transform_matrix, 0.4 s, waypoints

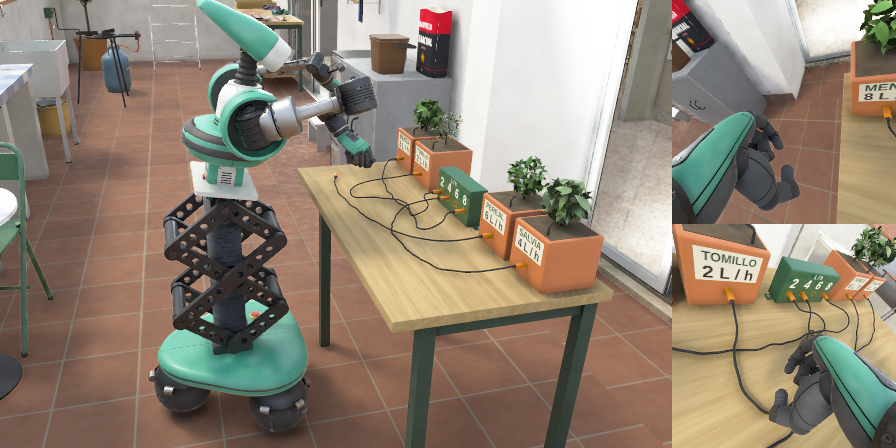R 440 -7 84, 12 12 -99, 66 -75 -1, 12, tips 17 28 106, 17 66 108, 6 43 74, -10 40 66, -21 39 59. L 477 327 193, 11 -17 -98, -82 -57 1, 12, tips 18 -28 107, 17 -66 108, 7 -43 75, -10 -40 66, -21 -39 59. Base. Camera -160 -1827 758, 25 87 -42, 96 -27 1
right matrix: 0.743 0.658 0.117 0.440 0.648 -0.753 0.118 -0.007 0.166 -0.012 -0.986 0.084; gripper: 0.012; thumb: 0.017 0.028 0.106; index: 0.017 0.066 0.108; middle: 0.006 0.043 0.074; ring: -0.010 0.040 0.066; little: -0.021 0.039 0.059
left matrix: 0.563 -0.819 0.107 0.477 -0.801 -0.573 -0.172 0.327 0.202 0.011 -0.979 0.193; gripper: 0.012; thumb: 0.018 -0.028 0.107; index: 0.017 -0.066 0.108; middle: 0.007 -0.043 0.075; ring: -0.010 -0.040 0.066; little: -0.021 -0.039 0.059
base: 0.000 0.000 0.000

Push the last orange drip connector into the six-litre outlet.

right matrix: 0.403 0.912 0.072 0.389 0.894 -0.410 0.180 0.106 0.194 -0.008 -0.981 0.062; index: 0.017 0.066 0.107; middle: 0.006 0.044 0.074
left matrix: 0.563 -0.819 0.107 0.477 -0.801 -0.573 -0.173 0.327 0.203 0.011 -0.979 0.192; thumb: 0.018 -0.027 0.106; index: 0.017 -0.067 0.108; middle: 0.007 -0.043 0.074; little: -0.022 -0.039 0.059
